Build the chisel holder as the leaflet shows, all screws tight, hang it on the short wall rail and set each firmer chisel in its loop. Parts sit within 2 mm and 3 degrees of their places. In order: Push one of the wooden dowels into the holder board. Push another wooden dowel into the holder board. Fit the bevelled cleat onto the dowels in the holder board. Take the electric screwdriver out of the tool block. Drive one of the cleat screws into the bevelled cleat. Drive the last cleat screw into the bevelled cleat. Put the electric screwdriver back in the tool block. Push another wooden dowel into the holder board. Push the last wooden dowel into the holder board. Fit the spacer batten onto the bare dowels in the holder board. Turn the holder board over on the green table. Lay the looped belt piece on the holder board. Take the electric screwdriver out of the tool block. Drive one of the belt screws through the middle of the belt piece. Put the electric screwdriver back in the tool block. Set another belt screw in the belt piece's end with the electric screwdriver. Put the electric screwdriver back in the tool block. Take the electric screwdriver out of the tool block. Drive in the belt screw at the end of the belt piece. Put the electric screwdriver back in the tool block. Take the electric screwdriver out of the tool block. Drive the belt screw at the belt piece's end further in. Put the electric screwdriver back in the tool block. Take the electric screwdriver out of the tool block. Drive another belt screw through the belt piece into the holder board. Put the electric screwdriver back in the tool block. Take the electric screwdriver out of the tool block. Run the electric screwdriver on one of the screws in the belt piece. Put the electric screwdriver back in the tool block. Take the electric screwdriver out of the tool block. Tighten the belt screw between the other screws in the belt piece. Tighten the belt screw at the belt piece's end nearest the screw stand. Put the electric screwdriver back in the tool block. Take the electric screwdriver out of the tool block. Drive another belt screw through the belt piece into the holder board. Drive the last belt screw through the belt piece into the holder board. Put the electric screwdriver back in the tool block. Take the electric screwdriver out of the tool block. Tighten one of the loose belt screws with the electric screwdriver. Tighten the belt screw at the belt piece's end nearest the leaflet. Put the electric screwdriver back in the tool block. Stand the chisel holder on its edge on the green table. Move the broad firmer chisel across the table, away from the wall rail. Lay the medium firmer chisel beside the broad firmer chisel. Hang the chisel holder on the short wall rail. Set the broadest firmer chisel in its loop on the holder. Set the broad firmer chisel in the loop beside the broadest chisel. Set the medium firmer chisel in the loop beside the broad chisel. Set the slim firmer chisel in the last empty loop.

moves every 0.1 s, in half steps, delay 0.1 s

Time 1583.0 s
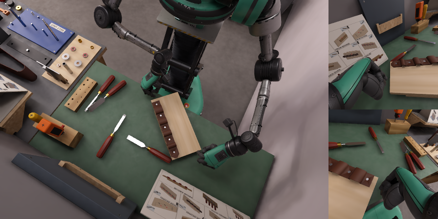C570 R500719347527593476406520471000t521544580i517548624m506543574r490540566l478539560e447673422 L549704276466592519572513568000t521456581i517452624m506456575r490460566l478461560e619671357

L442496483476474507500
L443496481476474507500
L443496481476474507500
L443496481475474509500
L440496482473474508500
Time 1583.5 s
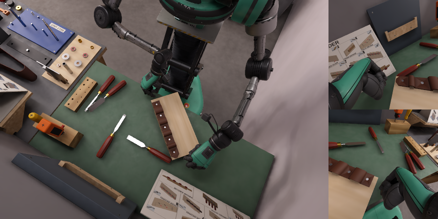C570 R500719347527593476406520471000t521544580i517548624m506543574r490540566l478539560e447673422 L534702269459591491554532578000t521456581i517452624m506456575r490460566l478461560e613677362

L440496482474474506500
L440496482474474506500
L440498482476474507500e412524535
L441500480476472507500e411516531
L442502476476474505500e415508521
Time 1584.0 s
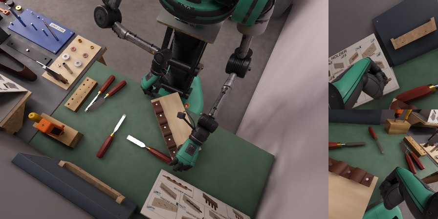C570 R500719347527593476406520471000t521544580i517548624m506543574r490540566l478539560e447673422 L519701263458583462533553578000t521456581i517452624m506456575r490460566l478461560e595684370

L448512467483482504500e426498501
L461516466489490504500e441492490
R500498500 L480512479e467494492
L496504493498498500500e486498499
Le496500501
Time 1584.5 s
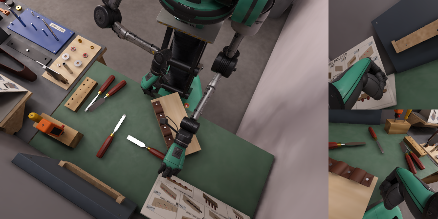C570 R500719347527593476406520471000t521544580i517548624m506543574r490540566l478539560e447673423 L509703256461576449522562575000t521456581i517452624m506456575r490460566l478461560e579684371

hold
hold
L500502500
hold
hold
L497504495
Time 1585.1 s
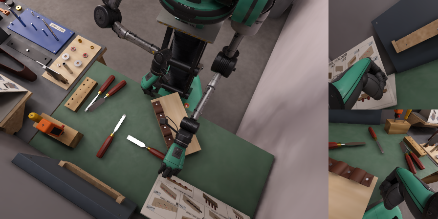C570 R500719347527593476406520471000t521544580i517548624m506543574r490540566l478539560e447673423 L509703256461576448522562575000t521456581i517452624m506456575r490460566l478461560e579684371

L493510488
L491512484
L493512484
R500500500 L497508487
L501504488
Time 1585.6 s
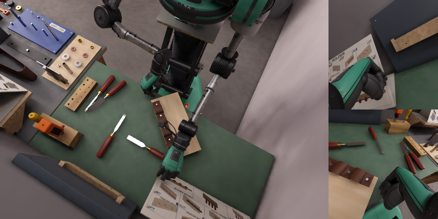C570 R500719347527593476406520471000t521544580i517548624m506543574r490540566l478539560e447673423 L508705253461576448522562575000t521456581i517452624m506456575r490460566l478461560e577683368

L503500486
L503500486
L503500486
L502500490
L503496503i499498501
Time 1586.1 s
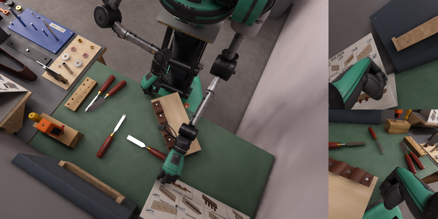C570 R500719347527593476406520471000t521544580i517548624m506543574r490540566l478539560e447673423 L508706250461576448522562575000t521456581i518453624m506456575r490460566l478461560e577681365

L504490519
L504486526
L504486526
L503490515
hold
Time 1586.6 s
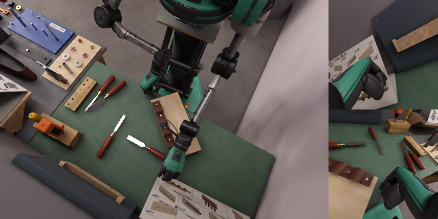C570 R500719347527593476406520471000t521544580i517548624m506543574r490540566l478539560e447673423 L509704254461576448522562575000t521456581i517452625m506456575r490460566l478461560e578683368

hold
L500500500
hold
hold
hold
R502498500500502498500 L515500506507512497500
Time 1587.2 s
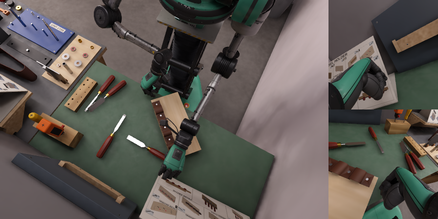C570 R500719347527593476406520471000t521544580i517548624m506543574r490540566l478539560e447673423 L509703255461576448522562575000t521456581i517452624m506456575r490460566l478461560e579683369

R504498499501506496500 L530502513514526493500
R506498499501506496500 L541504518518532492500
R506498499501506496500 L543508518521532490500
R504498499501506496500 L541508520521534490500
R502498499501506496500 L539506519521534490500
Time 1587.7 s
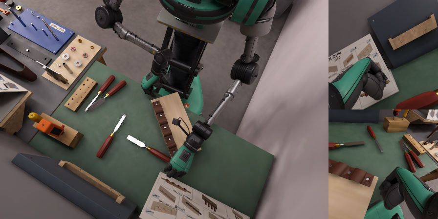C570 R501719347529593475406522474000t521544580i517548624m506543574r490540566l478539560e448674423 L516704258457583465540552575000t521456581i517452624m506456575r490460566l478461560e601678358

R502498499503506497500 L541508518520534492500
R504498501503506497500 L543508516520532492500
R502500500500504498500 L546506515521532490500
L540506515520532492500e518462475
Re497496495 L529520515516528493500
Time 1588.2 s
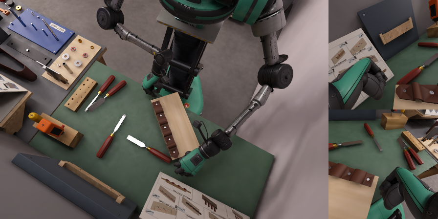C570 R502719347530592475405525480000t521544580i517548624m506543574r490540566l478539560e450675422 L527707264459591492565535568000t521456581i517452624m506456575r490460566l478461560e619660344

L522536511512520494500
L510528509507512497500
hold
hold
hold
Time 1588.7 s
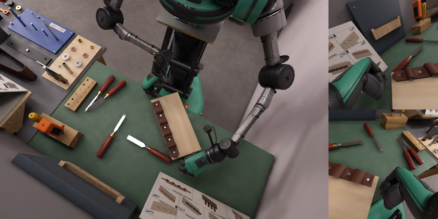C570 R502719347530592475405525480000t521544580i517548624m506543574r490540566l478539560e449674422 L531713267462592506576527559000t521456581i517452624m506456575r490460566l478461560e618659342

hold
R502502499 L501516502
R503502495 L501530506
R503502495 L500534508
R503500495 L499524504
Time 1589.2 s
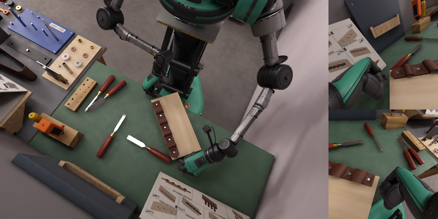C570 R502719346530592475405525480000t521544580i517548624m506543574r490540566l478539560e450674421 L532717268462592506576527559000t521456581i517452624m506456575r490460566l478461560e617660343

L500514502
hold
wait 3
R502500492 L496500507
R505500487 L495500513
R505498487 L495500513
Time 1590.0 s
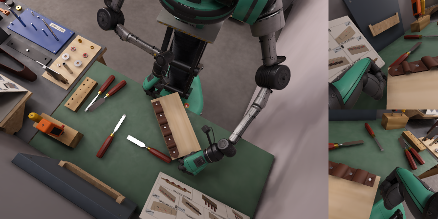C570 R503719345530592475405525480000t521544580i517548624m506543574r490540566l478539560e450674420 L531719268462592506576527560000t521456581i517452624m506456575r490460566l478461560e616661344

R504498491 L495500511
R505498487 L493500513
R506500485 L491502514
Li500501500
L488506516
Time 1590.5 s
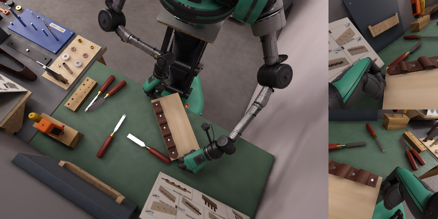C570 R503719344530592475405525480000t521544580i517548624m506543574r490540566l478539560e452675419 L531718270462592505575528560000t521456581i517451625m506456575r490460566l478461560e618661345

R501498488498498500500 L492504517504500501500
R495494487498494500500 L496500518504496501500
R483492478498486500500 L505502522502488500500
R471494467496476501500 L513504525501480502500
R464496459493470503500 L518508531503474503500
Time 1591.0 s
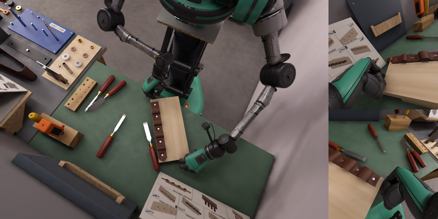C570 R502719343530593477406525476000t521544580i517549624m506543574r490540566l478539560e450674419 L533717270462593502572528564000t521456581i516446626m506455575r490460566l478461560e621660345

R463496455494468501500 L514510538503472503500
R467496449496466501500e465468492 L510514545503474503500
R467500447496464501500 L509520543503474503500
R462502460497464503500 L522498519499468504500
R463498463498466501500 L525498524500466502500
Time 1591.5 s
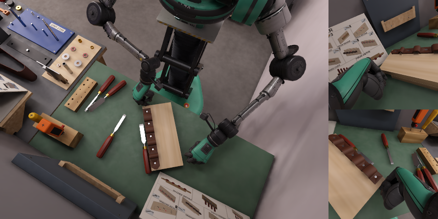C570 R492718334534593484416521449000t521544580i517548624m506543574r490540566l478539560e441666419 L539718276461592493552529580000t521456581i517452625m507456574r490460566l478461560e631660354

R468496462496466501500 L527498527498466501500
R469496458495466503500 L524500528498466501500
R472498454495466503500 L520502527498466500500e477550581
R473500455496470501500 L519504525498468500500e471544573
R485498468496480499500 L511502515498480500500e479528548
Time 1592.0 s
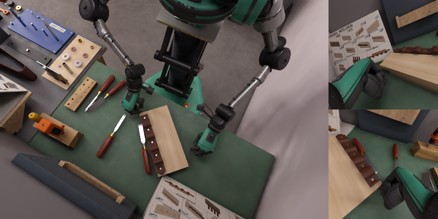C570 R483718324535593492436518426000t521544580i518545623m506543574r490540566l478539560e435660418 L545717282463591480526531592000t521456581i517452625m507456574r490460566l478461560e629673374

R498496481498492500500 L505502505e489512520
hold
hold
R499500504
hold
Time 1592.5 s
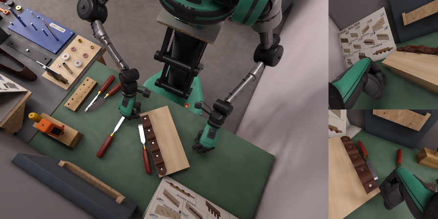C570 R482718319536593494443517420000t521544580i517548624m506543574r490540566l478539560e435659416 L547718284465591476517532593000t521456581i517452625m506456574r490460566l478461560e627676381

hold
hold
R488476497 L506476501
R478454499 L510454502
R478448513 L507450504
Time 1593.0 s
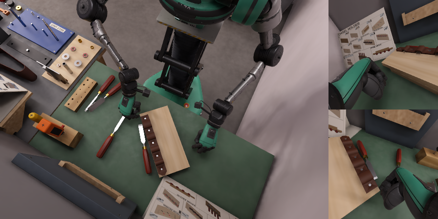C570 R481717320536593494442517420000t521544580i517548624m506543574r490540566l478539560e434658416 L547716284465591476517532593000t521456581i517452625m506456574r490460566l478461560e627676381

R488458532e474476523 L503462503
R497462540 L500468500
R497466538 L500472498
R498478524 L500480500
hold
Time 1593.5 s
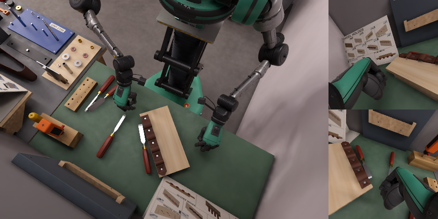C570 R477705327536593493442516420000t521544580i517548624m506543574r490540566l478539560e428653422 L548706285465591476517532593000t521456581i517452625m506456574r490460566l478461560e631673379

hold
hold
hold
B501500499
B506503495
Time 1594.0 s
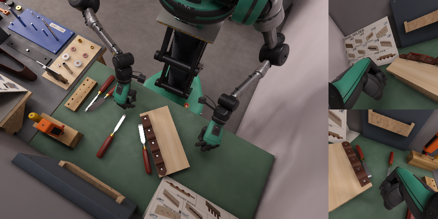C570 R477704328536593494442517420000t521544580i517548624m506543574r490540566l478539560e428652423 L549705285465591476517532593000t521456581i517452625m506456574r490460566l478461560e631673379

B515509488
B525514482
B529516479
B527515481
B520511486
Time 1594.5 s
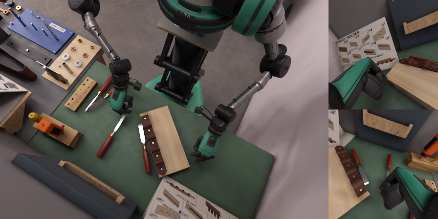C570 R473704319535593492438517423000t521544580i517548624m506543574r490540566l478539560e428652418 L542706272464591478522531592000t521456581i517452625m506456574r490460566l478461560e629673365

L500494508500500500500 B510505493
hold
hold
hold
hold
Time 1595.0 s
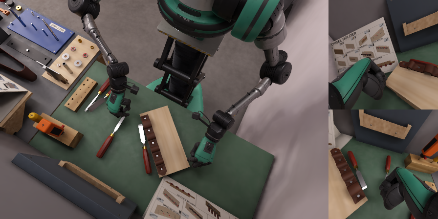C570 R471704318535593491437517424000t521544580i517548624m506543574r490540566l478539560e429652415 L539705269463591479524531592000t521456581i517452625m506456574r490460566l478461560e628673356

hold
hold
hold
hold
hold
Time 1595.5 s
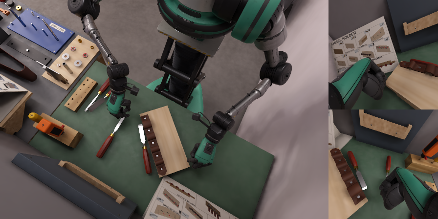C570 R471704317535593491437517424000t521544580i517548624m506543574r490540566l478539560e429652415 L539705268463591479524531592000t521456581i517452625m506456574r490460566l478461560e628673356

hold
hold
hold
hold
hold
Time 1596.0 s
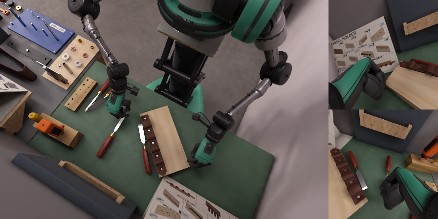C570 R471704317535593491437517424000t521544580i517548624m506543574r490540566l478539560e429652415 L539705268463591479524531592000t521456581i517452625m506456574r490460566l478461560e628673356

hold
L497504493502516500500
L495506485502532499500
L497506479504538499500
L497506479504538499500
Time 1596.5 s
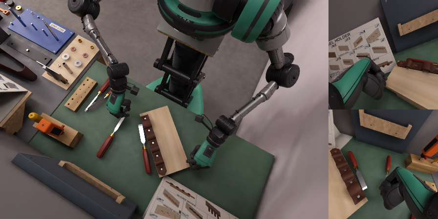C570 R471704317535593491437517424000t521544580i517548624m506543574r490540566l478539560e429652415 L538706267462591485537530588000t521456581i517452625m506456574r490460566l478461560e632668350

L497506479504540499500
L497506479504540499500
L502506476504536499500
L502506474504536499500
L500506475502538499500
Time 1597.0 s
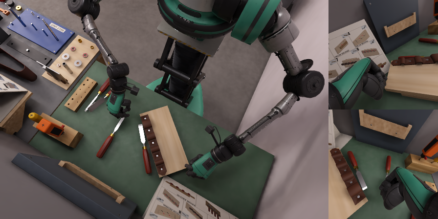C570 R471704317535593491437517424000t521544580i517548624m506543574r490540566l478539560e429652415 L537709262461592502565526571000t521456581i517452625m506456574r490460566l478461560e635650331

L494504480502538499500
L494504482504538499500
L494506482504540499500
L492506480502540499500
L492508482502536499500
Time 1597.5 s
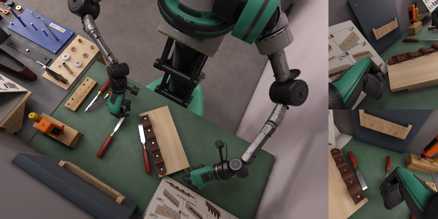C570 R471704317535593491437517424000t521544580i517548624m506543574r490540566l478539560e429652415 L536710257466592519586523545000t521456581i517452625m506456574r490460566l478461560e624655325

L495516487502528499500
L497526493502520499500
L500532498
L500532502
L498526508
